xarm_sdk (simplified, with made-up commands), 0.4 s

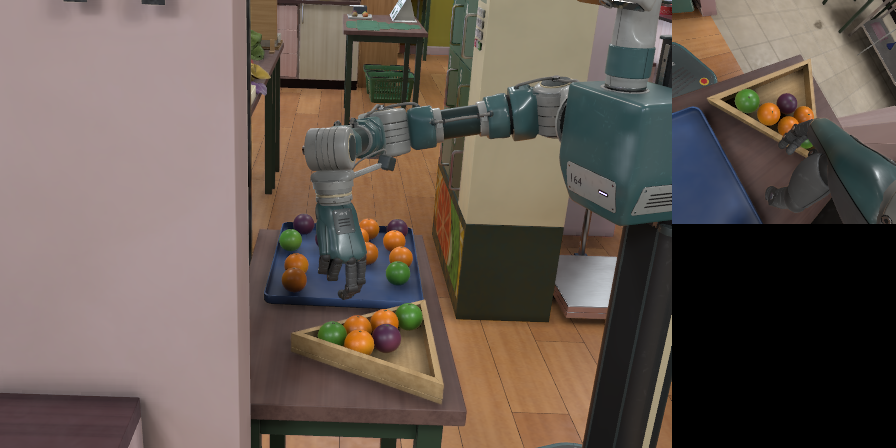R 557 -34 860, 2 -41 -91, -8 91 -41, 54, tips 15 12 125, 24 81 126, 7 81 125, -10 40 66, -21 39 59. Camera 973 1044 1419, -33 -87 -37, -94 34 3
arm.set_servo_cartesian([556.7, -34.3, 860.4, -155.8, -0.5, -175.5])
arm.set_gripper_position(479)
arm.move_thumb(14.7, 12.0, 124.6)
arm.move_index(23.6, 81.3, 125.6)
arm.move_middle(6.7, 80.8, 125.3)
arm.move_ring(-10.2, 40.1, 65.9)
arm.move_little(-21.3, 38.8, 59.4)

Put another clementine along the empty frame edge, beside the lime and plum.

arm.set_servo_cartesian([587.1, -128.4, 848.6, -151.7, -0.4, -178.8])
arm.set_gripper_position(481)
arm.move_thumb(14.6, 12.2, 124.6)
arm.move_index(23.6, 81.7, 125.6)
arm.move_middle(6.6, 80.9, 125.2)
arm.move_ring(-10.3, 40.0, 65.4)
arm.move_little(-20.7, 38.7, 58.8)
